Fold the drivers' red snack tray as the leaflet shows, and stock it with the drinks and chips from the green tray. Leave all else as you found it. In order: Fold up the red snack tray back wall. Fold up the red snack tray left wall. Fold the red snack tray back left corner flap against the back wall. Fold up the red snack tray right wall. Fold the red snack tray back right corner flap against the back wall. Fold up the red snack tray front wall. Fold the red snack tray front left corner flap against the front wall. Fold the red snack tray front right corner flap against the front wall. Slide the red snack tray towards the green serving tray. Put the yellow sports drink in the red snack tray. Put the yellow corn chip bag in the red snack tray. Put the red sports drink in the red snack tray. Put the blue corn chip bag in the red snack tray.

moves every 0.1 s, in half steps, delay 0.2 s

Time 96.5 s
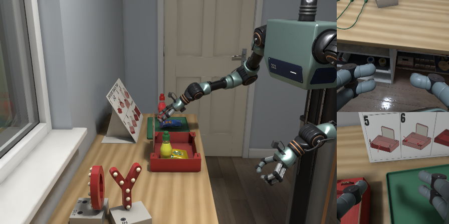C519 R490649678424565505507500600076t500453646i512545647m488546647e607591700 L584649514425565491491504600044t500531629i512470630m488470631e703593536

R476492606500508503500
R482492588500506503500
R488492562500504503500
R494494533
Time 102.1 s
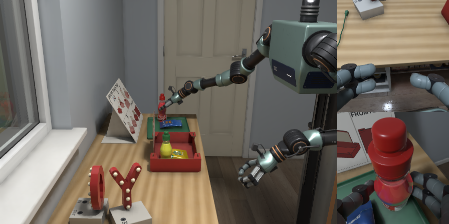C519 R491657740427563526533500594048t500467645i512532646m488532646e594588683 L564649510425565507512504599044t500531629i512470630m488470631e686593506

R502466497
R501442491500498500500
R503430478500494500500
R507436446500486500500
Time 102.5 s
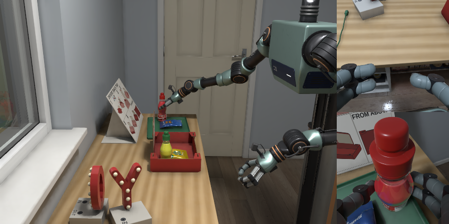C519 R491653740427563526533500594047t500468645i512532646m488532646e599587686 L564649510425566507512504599044t500531629i512470630m488470631e686593506

R510452414500476500500
R512464393498472499500
R513468392498470499500
R514470390498470499500
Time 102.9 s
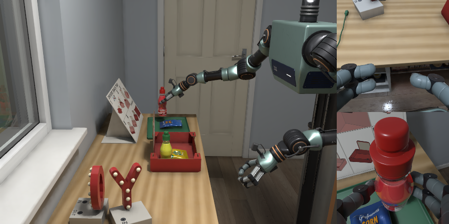C519 R492643730425563519525500597047t500468645i512532646m488532646e607584691 L564649510425565507512504599044t500531629i512470630m488470631e686593506

R516470394498470499500
R519470393498470499500
R522472393500470500500
R523474391499472502500
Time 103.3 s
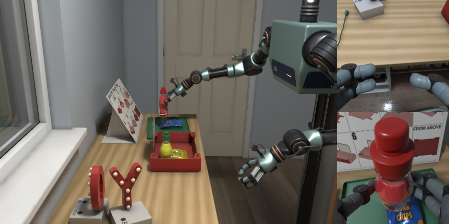C519 R494638708424564504505500600047t500468645i512532646m488532646e615580696 L564649510425565507512504599044t500531629i512470630m488470631e686593506

R525474392497472500500
R528476392498472499500
R528480395500474500500
R526482394499476502500
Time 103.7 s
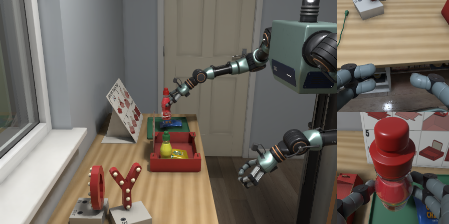C519 R499632683425565486482501598047t500468645i512532646m488532646e620575699 L564649510425565507512504599044t500531629i512470630m488470631e686593506

R529484390497476500500
R529484393500476500500
R528486395500478500500
R529488390499480502500
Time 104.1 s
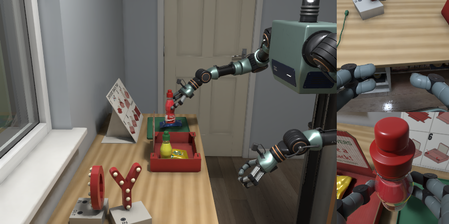C519 R504630664428564475468501595047t500468645i512532646m488532646e622578697 L564649510425565507512504599044t500531629i512470630m488470631e686593506

R528492392499480502500
R526494394500482500500
R526496391500482500500
R525498388499484502500
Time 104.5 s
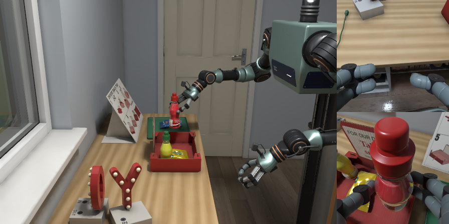C519 R510628639432564463453501588047t500468645i512532646m488532646e625594684 L565649510425565507512504599044t500531629i512470630m488470631e686593506

R524500390499484502500
R522502393499486502500
R521506390500486500500
R518508388500488500500
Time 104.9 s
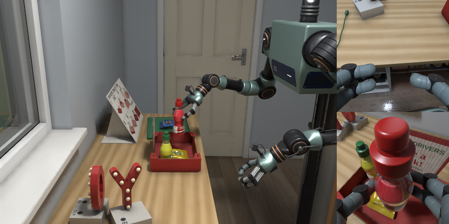C519 R515629617436563456444501583047t500468645i512532646m488532646e628610658 L565649510425566507512504599044t500531629i512470630m488470631e686593507

R516506391499488502500
R514506412499490502500
R512504438500492500500
R508502469
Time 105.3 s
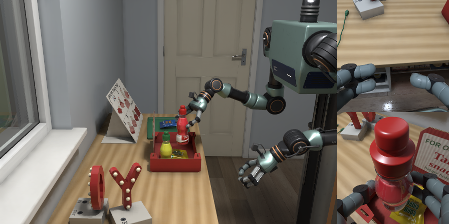C519 R518631597439563451438500578047t500468645i512532646m488532646e629616632 L565649510425565507512504599044t500531629i512470630m488470631e686593507

hold
hold
hold
hold
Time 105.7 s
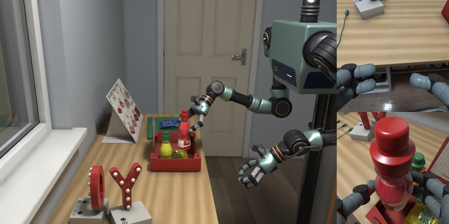C519 R519632588441563449435500576047t500468645i512532646m488532646e630615619 L565649510425565507512504599044t500531629i512470630m488470631e686593506

hold
hold
R503498502
hold
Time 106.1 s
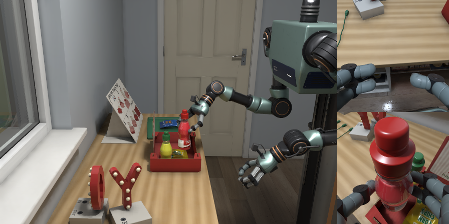C519 R519632588441563449435500576047t500468645i512532646m488532646e630615619 L565649510425565507512504599044t500531629i512470630m488470631e686593506

hold
hold
R504510501
R509524501
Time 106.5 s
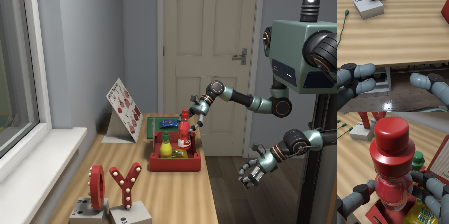C519 R519632589441563449435500576047t500468645i512532646m488532646e631615619 L565649510425565507512504599044t500531629i512470630m488470631e686593506

R510544503
R506556502
R504566501
R502564501
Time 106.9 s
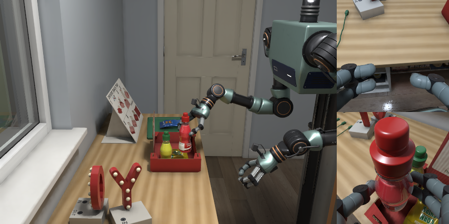C519 R520637589441563449435500576047t500468645i512532646m488532646e633615620 L565649510425565507512504599044t500531629i512470630m488470631e686593506

R502558501
R502548501
R502532501
R503520502
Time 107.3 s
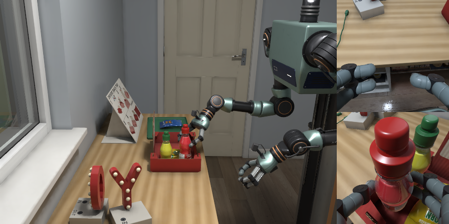C519 R520652589441563449435500576047t500468645i512532646m488532646e634615622 L565649510425565507512504599044t500531629i512470630m488470631e686593506

R502512501
R503510500t500521494i500482496m500483496
Rt500507499i500494499m500494499
Rt500499500i500501500m500501500
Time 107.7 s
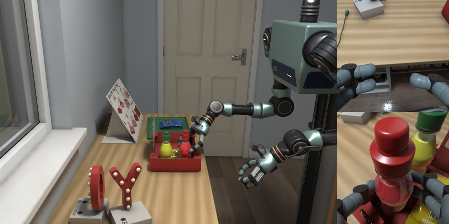C519 R521656589441563449435500576047t500468645i512532646m488532646e634615623 L565649510425565507512504599044t500531629i512470630m488470631e686593506

R502498501t500498500i500502500m500502500
Rt500498500i500503500m500503500
Rt500497500i500504500m500504500
Rt500491500i500508500m500508500
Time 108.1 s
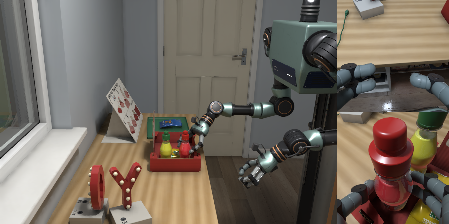C519 R521657589441563449435500576052t500465645i512534647m488534646e634615623 L565649510425565507512504599044t500531629i512470630m488470631e686593506

Rt500490500
Rt500494500i500504500
Rt500499500
R502498501
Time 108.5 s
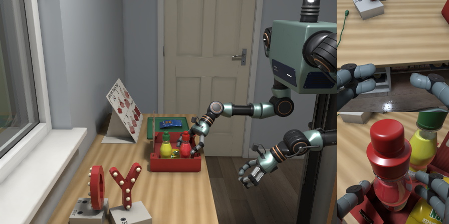C519 R521657589441563449435500576069t500456645i512541647m488542646e634615623 L565649510425565507512504599044t500531629i512470630m488470631e686593506

R510490507
R520478517
R532464528
R539456538t500496500i500505500m500504500
R535462554500504500500t500488500i500513500m500513500
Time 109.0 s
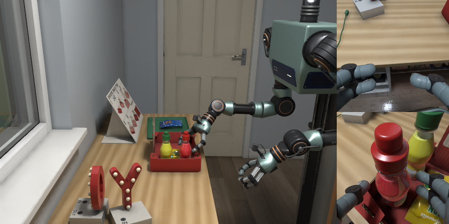C519 R523654591441563449435500576068t500457645i512541647m488542646e636615624 L565649510425565507512503599044t500531629i512470630m488470631e686593506

R524470573500506500500t500486500i500515500m500514500
R505486589501510498500
R488502600501512498500
R480510601501514498500
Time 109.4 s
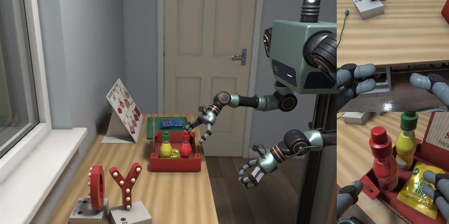C519 R529647603440563451437500578092t500445646i512554647m488554647e643613638 L565649510425565507513503599044t500531629i512470630m488470631e686593506

R479510605501516498500
R479508605501516498500
R479510605501516498500
R480510604501516498500
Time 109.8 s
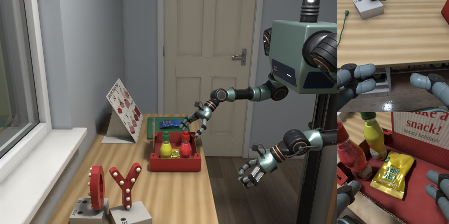C519 R525649627436565459446501584097t500442645i512557647m488556646e639603669 L565649510425565507513504599044t500531629i512470630m488470631e686593506

R482510602501516498500
R480510604502516497500
R479510603502514497500
R479508605503514500500
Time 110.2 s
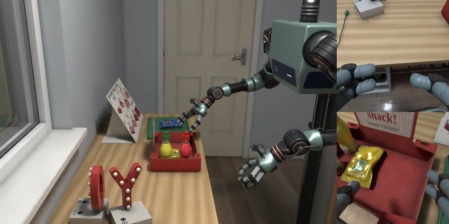C519 R521651649433566466456501590098t500442645i512557647m488556646e635592685 L565649510425565507513504599044t500531629i512470630m488470631e686593506

R480508604503516500500
R480510604501516498500
R481510599501516498500
R480510604502516497500
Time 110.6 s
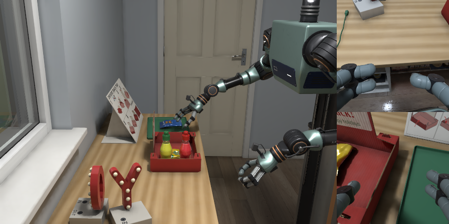C519 R517653668431567473464501593098t500442645i512557647m488556646e631585692 L565649510425565507512504599044t500531629i512470630m488470631e686593506

R479508605502516497500
R479508603501514498500
R480508601503514500500
R482508602504516498500
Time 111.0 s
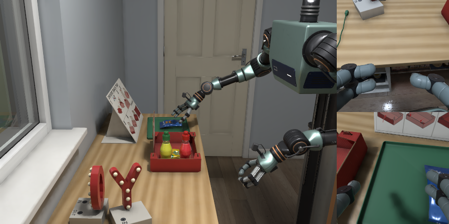C519 R512656693430569481475501597098t500442645i512557647m488556646e625582695 L565649510425565507512504599044t500531629i512470630m488470631e686593506

R482508598502514497500
R485508580501512498500
R488506558501510498500
R496502529
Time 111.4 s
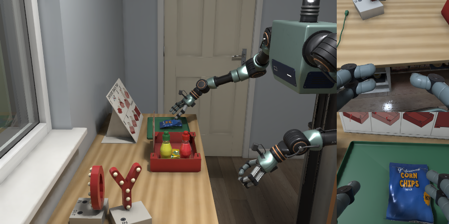C519 R508658713430570488485501599098t500442645i512557647m488556646e617584693 L565649510425565507512504599044t500531629i512470630m488470631e686593506

hold
R503496500
hold
hold
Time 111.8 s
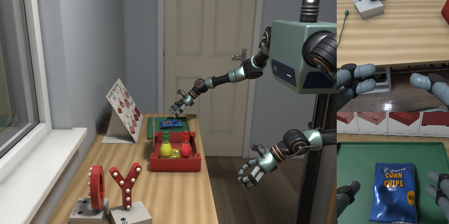C519 R508658717430571490487500599098t500442645i512557647m488556646e615584692 L565649510425565507512504599044t500531629i512470630m488470631e686593506

hold
R500510497500506500500
R501524496502510501500
R499538494502512501500
R498544496500510500500
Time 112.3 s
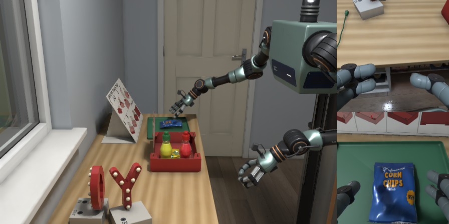C519 R508661717429571493490500600098t500442645i512557647m488556646e615586691 L565649510425565507512504599044t500531629i512470630m488470631e686593506

R493546495
R490544497
R490534497
R492524497
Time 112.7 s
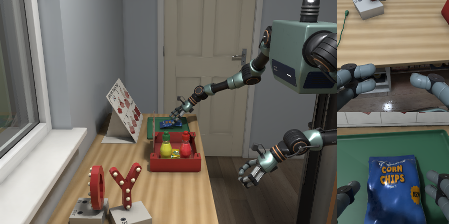C519 R506670716429570496495500600098t500442645i512557647m488556646e609592685 L565649510425565507512504599044t500531629i512470630m488470631e686593506

R497510498
R501502498
hold
Rt500505500i500496500m500495500
